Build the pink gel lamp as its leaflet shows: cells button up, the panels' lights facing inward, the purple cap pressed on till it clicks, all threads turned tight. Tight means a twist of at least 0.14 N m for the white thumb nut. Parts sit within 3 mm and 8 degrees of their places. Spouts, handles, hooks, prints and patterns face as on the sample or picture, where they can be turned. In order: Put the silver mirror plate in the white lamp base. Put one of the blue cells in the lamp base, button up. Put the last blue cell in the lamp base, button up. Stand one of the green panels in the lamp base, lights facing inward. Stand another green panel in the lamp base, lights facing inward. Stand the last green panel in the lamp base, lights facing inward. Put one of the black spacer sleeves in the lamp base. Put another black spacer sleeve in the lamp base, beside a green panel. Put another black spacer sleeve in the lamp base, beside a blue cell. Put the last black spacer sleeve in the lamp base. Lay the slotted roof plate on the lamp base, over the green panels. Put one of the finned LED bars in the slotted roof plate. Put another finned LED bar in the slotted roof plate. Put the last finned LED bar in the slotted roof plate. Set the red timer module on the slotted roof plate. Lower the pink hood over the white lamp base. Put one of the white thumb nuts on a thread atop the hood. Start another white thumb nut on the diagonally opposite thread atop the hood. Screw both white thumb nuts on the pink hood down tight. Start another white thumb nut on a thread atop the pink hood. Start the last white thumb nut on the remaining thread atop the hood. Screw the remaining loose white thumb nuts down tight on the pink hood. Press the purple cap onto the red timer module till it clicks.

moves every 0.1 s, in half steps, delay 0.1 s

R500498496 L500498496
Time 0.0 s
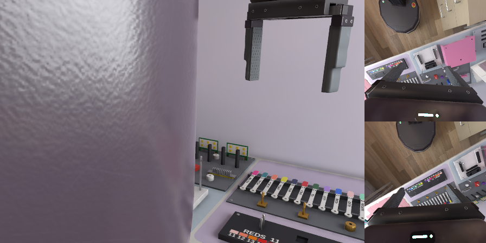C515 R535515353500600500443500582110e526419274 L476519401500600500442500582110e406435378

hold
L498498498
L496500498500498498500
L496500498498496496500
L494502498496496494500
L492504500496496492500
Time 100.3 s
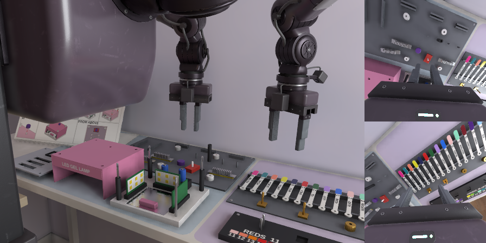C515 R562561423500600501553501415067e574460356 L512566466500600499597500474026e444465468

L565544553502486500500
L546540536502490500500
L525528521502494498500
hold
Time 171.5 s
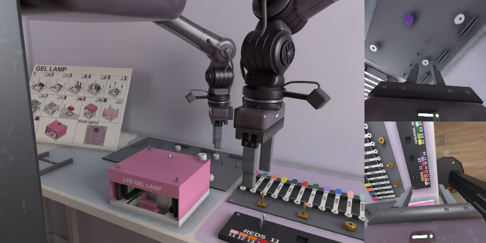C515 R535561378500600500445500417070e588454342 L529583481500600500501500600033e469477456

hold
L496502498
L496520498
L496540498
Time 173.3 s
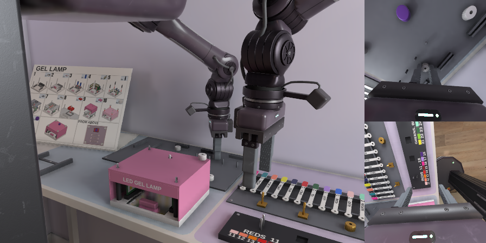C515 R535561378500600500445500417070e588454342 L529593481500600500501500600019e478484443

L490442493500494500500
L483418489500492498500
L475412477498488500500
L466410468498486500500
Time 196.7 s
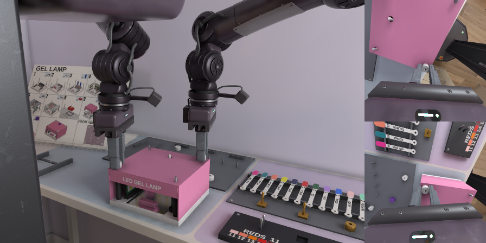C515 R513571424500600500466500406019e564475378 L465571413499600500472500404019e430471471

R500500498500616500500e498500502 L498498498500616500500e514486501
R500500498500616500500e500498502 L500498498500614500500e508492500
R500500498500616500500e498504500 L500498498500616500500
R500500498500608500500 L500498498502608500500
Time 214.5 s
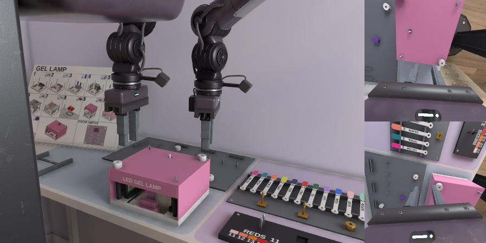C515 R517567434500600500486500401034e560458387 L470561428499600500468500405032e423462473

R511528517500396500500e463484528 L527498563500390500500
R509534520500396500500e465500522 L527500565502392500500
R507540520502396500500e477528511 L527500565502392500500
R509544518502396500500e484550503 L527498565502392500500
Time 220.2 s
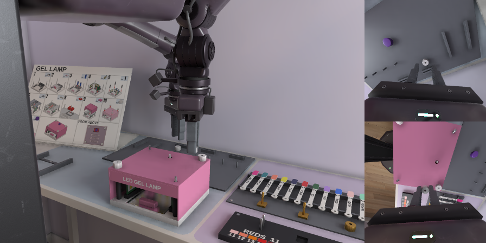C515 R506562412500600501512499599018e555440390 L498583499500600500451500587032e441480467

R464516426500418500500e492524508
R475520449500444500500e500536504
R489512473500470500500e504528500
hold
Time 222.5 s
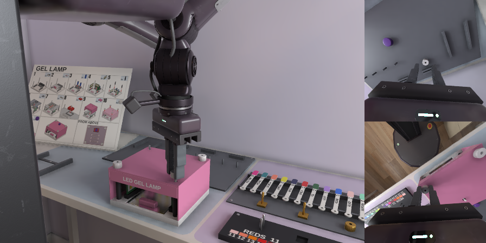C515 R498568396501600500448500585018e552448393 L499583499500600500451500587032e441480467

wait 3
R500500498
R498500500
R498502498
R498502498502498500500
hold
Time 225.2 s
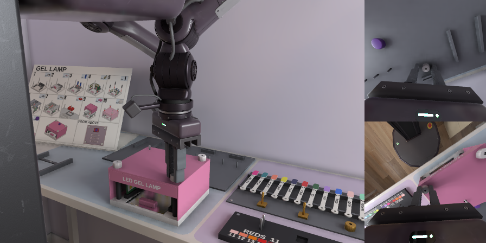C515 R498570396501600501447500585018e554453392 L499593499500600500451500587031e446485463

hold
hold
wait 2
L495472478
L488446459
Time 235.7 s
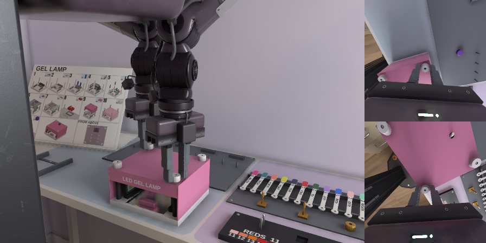C515 R498570396500600499566500575026e553451392 L481570442500600499560500580026e417474469

R500498498500384500500e500502498 L500498496500384500500
R500500498500386500500e500500500 L502498496500384500500
R502500498502386500500e504500498 L502500498500384502500
R500500498502388500474e498492504 L502498498500386502474
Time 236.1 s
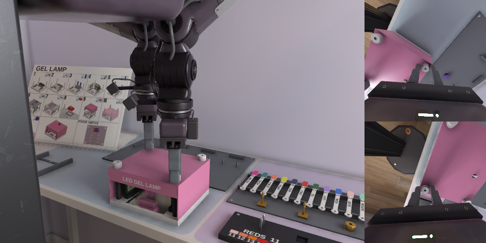C515 R498570396501600500485500599026e553451392 L480570442501600500477501597026e415477468

R500500496500424500500 L500498496500422500500
R500498496500470500500 L498500498502470500500
hold
R500498498500504500500 L502498496500504500500
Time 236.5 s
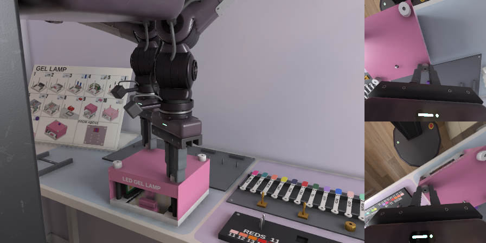C515 R498570396500600501443500582019e552450393 L480570442500600500436500577018e415479467

R500498498500540500500 L502498496500540500500
R500498498500586500500 L502498496500586500500
R498498498500610500500 L500498496500610500500
R498498498500616500500 L500498496500616500500e508482508
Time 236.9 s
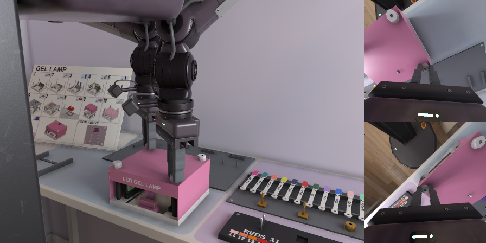C515 R498570396501600500472500596019e555453391 L480570442500600500464500593018e415478468

R500498498500616500500 L500498496500616500500
R500500498500616502500 L500498496500616500500
R500498498500616502500 L500498496500616500500
R500498498500618500500 L500498496500618500500e512484507
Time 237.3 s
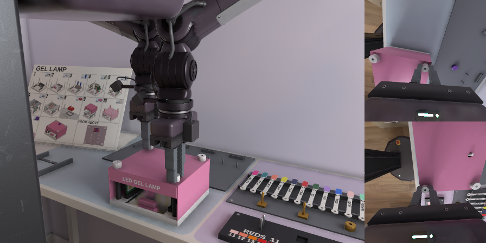C515 R498570396500600499565500576019e561464385 L480570442500600500558500582018e417474469

R500498498500616500500 L500498496500616500500
R500498498500616500500 L500498496500616500500
R500498498500616500500 L500498496500616500500e514482507
R500498498500616502500 L500498496500616500500
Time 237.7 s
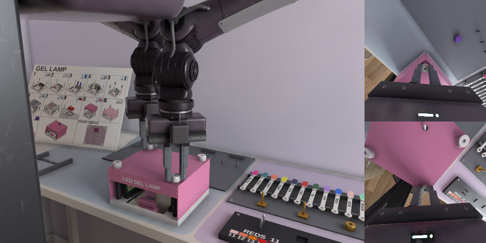C515 R498570396500600499600500509019e564471381 L480570442500600500598500518018e419472470

R500498498500616502500 L500498496500618500500
R498498498500616500500e503510490 L500498498500616500500
R498498498500618500500e502500498 L500498498500616500500
R500498498500616500500e502496500 L500498498500616500500
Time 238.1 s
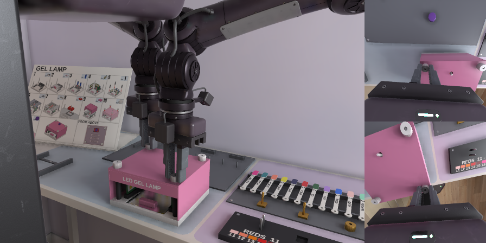C515 R498570396498600500571501429019e565477376 L480570442500600500577500436018e421468472

R500498498498616500500e502504496 L500498498500618500500
R500498498498616502500e502498498 L502498498500618500500
R500498498500616502500e502502498 L502498498500616500500e522474503
R500498498500616500500e500500500 L502498498500616500500
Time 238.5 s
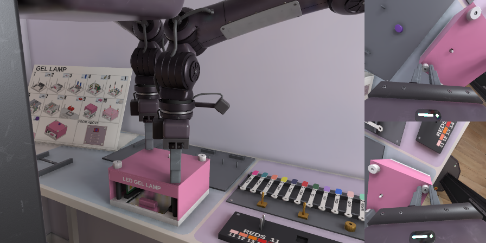C515 R498570396498600501490500400019e566477376 L480570442500600500499500400018e424464473

R500498498500618500500e500502500 L502498498500616500500
R500498498498616500500e498496504 L500498498500616500500
R500498498498616502500e500502498 L500498496500616500500
R500498498500614502500 L500498496500612500500
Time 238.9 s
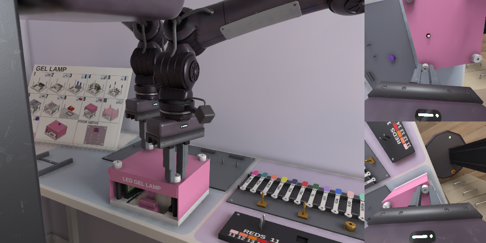C515 R498570396499600501417500444019e565477376 L480570442500600500422500437018e429458474

R500498498500578500500 L500498496500578500500
R500498496500530500500 L500498496500532500500
R498498496500506500500
hold
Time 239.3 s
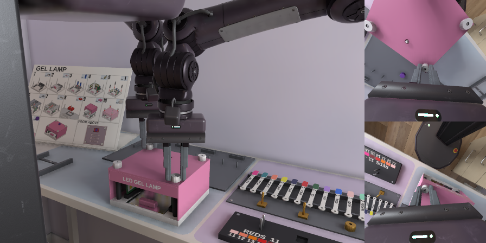C515 R498570396500600501400500497019e565480374 L480570442500600500401500489018e431455474

hold
R498498498500500500510 L500498498500500500510
R498498498500500500507 L500498498500500500508
hold
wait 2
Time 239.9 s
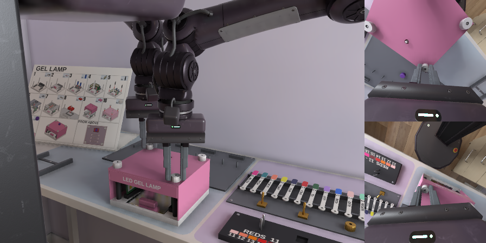C515 R498570396500600501400500498025e565481374 L480570442500600500401500489023e431455474

R502500496
R502500496500496500500 L502500498500496500500
R500500496500460500500 L502500496500460500500
R500500498502414500500e503472514 L500498496500414500500
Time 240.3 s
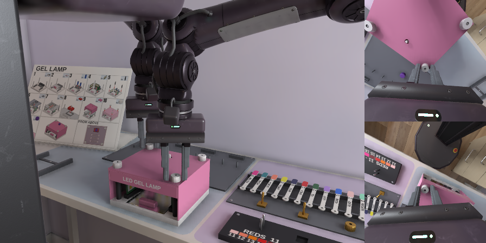C515 R498570396500600501400500493026e565480375 L481570442500600500401500484026e431456474

R500498498502390500500 L498498498500390500500
R500498498500384500500 L498500498502384500500
R500500498500382500500e497462522 L500500498502384500500
R502500498502384500500 L502498498500384500500
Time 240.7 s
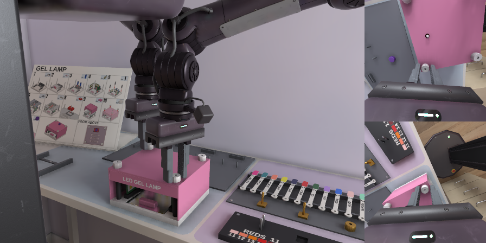C515 R498570396499600501437500422026e565472379 L480570442500600500444500417026e426461473

R502498498502384500500 L500498498500384500500
R500498496500384500500e487460525 L500498496500384500500e492516496
R500498496500384500500 L500498496500384500500
R500500498502384500500 L500500498500382500500
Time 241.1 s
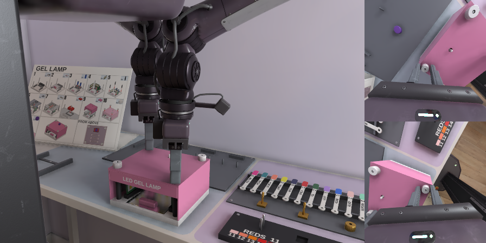C515 R498570396498600500520500402026e562464384 L481570442500600500528500404026e423465473

R500500498502384500500e479458525 L500500498500384500500
R500498496500382500500 L500498498500384500500
R500498496500384500500 L500498498500384500500
R500498498502384500500 L500498496500384502500e496514496
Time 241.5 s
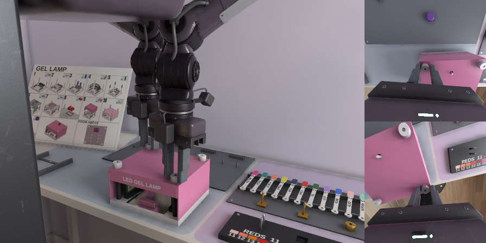C515 R498570396499600499583501444026e558457389 L480570442500600499587500451026e421469471

R502498498502384500500e483474513 L502498496500384502500
R502500498502384500500e492488506 L502498496500384500500
R502500498500384500500e498498502 L500500496500384500500
R500498498500384500500e500502500 L500500498500384500500
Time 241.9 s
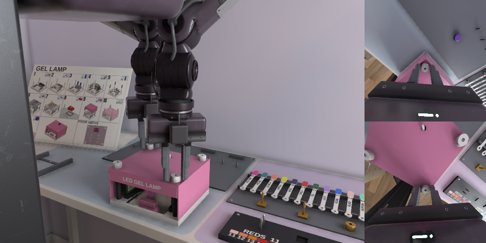C515 R498570396499600499596501528026e554451392 L480570442500600499593500536026e419472470

R500498498502384500500e504500500 L500498500502384500500
R500500498502384500500e500500500 L500498498500384502500
R500500498500384500500e500498502 L500498496500384500500
R500500498500384500500e500504498 L502498498500384500500
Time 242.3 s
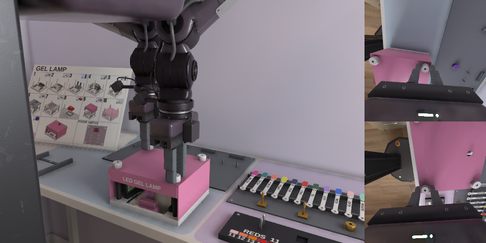C515 R498570396500600500529500596026e553452392 L481570442500600499521500598026e416476469

R500498498502384500500e500500498 L500500498500384500500
R502498498502386500474e504498498 L502498498500386500474
R502500496500422500500 L500498496500424500500
R500500496500470500500 L500498496500470500500
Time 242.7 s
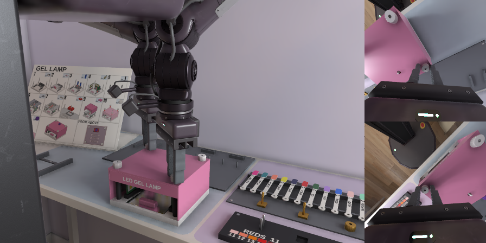C515 R498570396501600501454500589026e553452392 L481570442501600500447500585026e415478467

hold
R500500498500504500500 L500500496500504500500
R500500498500540500500 L500500496500540500500
R500500498500586500500 L500500496500586500500
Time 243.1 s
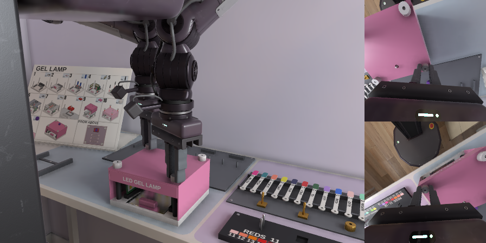C515 R498570396501600500447500585019e554452392 L480570442501600500440500580019e415478467

R500500498500610500500 L500500496500612500500
R500500498500616500500 L500500496500616500500e511482509
R498500498500618500500 L500500496500616500500
R498500498500616502500 L500500496500616500500
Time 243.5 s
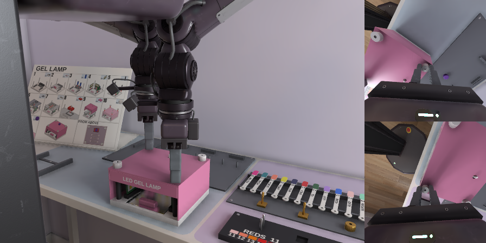C515 R498570396501600500526500597019e559461387 L480570442501600500517500598019e416475469

R498500498500616502500 L500500496500616500500
R498500498500616502500 L500500496500618500500
R498500498500616500500 L500500498500618500500e516482507
R498500498500616502500 L500500498500616500500
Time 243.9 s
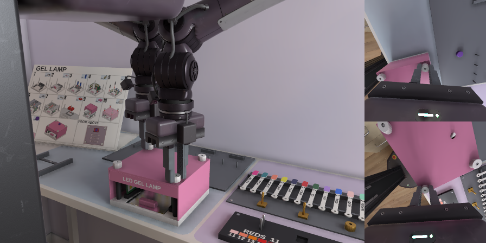C515 R498570396500600499586500552019e563468383 L480570442500600499581500558019e418473470

R498500498500618502500 L500500498500616500500
R498500498500616502500 L500500498500616500500
R498500498498616502500e507516486 L502500498500616500500e516482507
R500500498498616502500e506502494 L502500498500616500500
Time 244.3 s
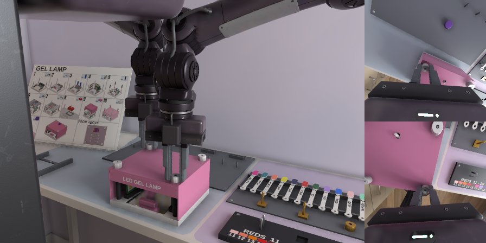C515 R498570396499600500590501456019e565476377 L480570442500600499593500464019e421469472

R500500498500616500500e505508490 L502500498500616500500
R500500498500618500500e504504494 L502500498500616498500
R500500498500616500500e502502496 L502500498500616498500
R500500498500616500500e502500498 L502500498500616500500
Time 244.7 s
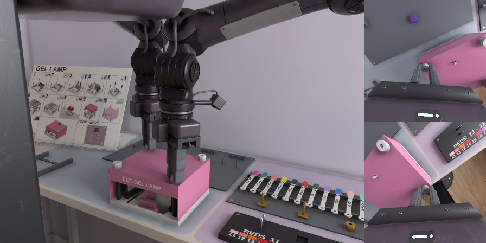C515 R498570396498600500534501406019e566477376 L480570442499600500542500409019e423465472

R500500498500616500500e502504496 L502500498500618500500
R500500498500616502500e502500498 L502500496500616500500
R500500498500616502500e500494504 L502500496500616500500
R500500498498616500500e500500502 L502500496500616500500
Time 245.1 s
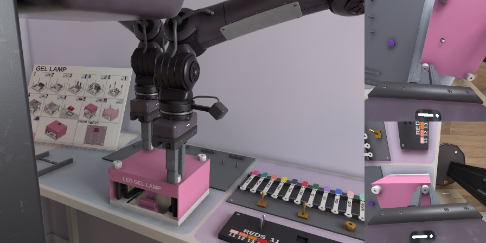C515 R498570396499600501440500420019e566477376 L480570442499600501447500415019e428460474

R500500498498616500500e498496504 L502500496500616500500
R500500498500614502500e500498500 L502500496498614500500
R500500498500578502500 L502500496498578500500
R500500498500532500500 L502500496500530500500
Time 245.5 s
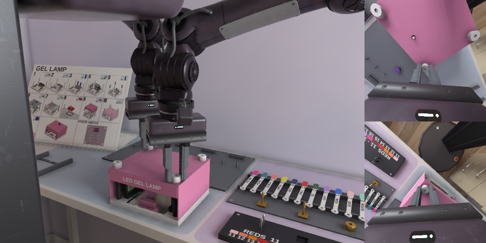C515 R498570396500600501400500491019e565478376 L480570442500600500402500483019e431455474

L502500496500506500500
hold
L500498498
hold
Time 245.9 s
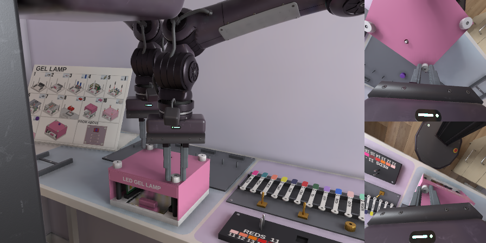C515 R498570396500600501400500497019e565478376 L480570442500600500401500489019e431455474

hold
hold
R500500498500500500510 L500498498500500500510
R500500498500500500507 L500498498500500500507
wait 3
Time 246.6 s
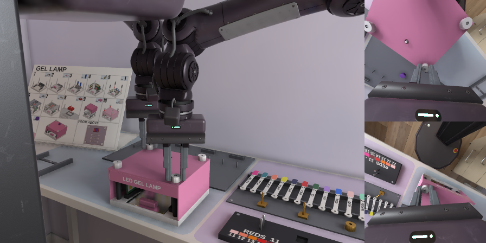C515 R498570396500600501400500497019e565478376 L480570442500600500401500489025e431455474

hold
R500498496
R500498496502468500500 L500500496500468500500
R500498498502422500500 L502500496500422500500
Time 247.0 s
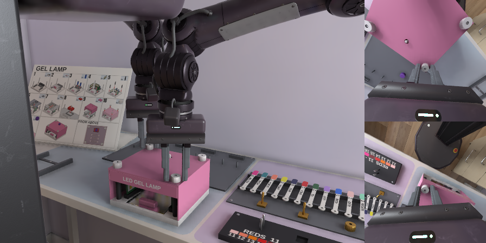C515 R498570396500600501400500494026e565478376 L480570442500600500401500486026e431456474

R498500498500394500500e499466520 L500500496500392500500
R498500496500386500500 L500498498502384500500
R498498498500384500500 L498498498502384500500
R500500498500384500500e489460525 L500500496500384500500
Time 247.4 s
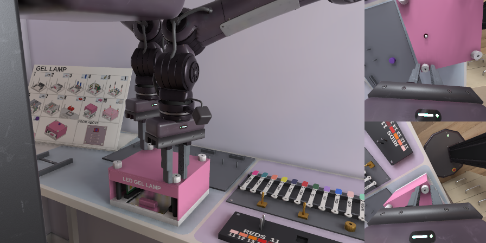C515 R498570396499600501426500433026e564472379 L481570442500600500432500426026e427460474

R500500496502382500500 L500500498500384500500
R500498496502382500500 L500498498500384500500e490516497
R500498498500384500500 L500498496500384500500
R500498498500384500500e479458525 L500498496500384500500
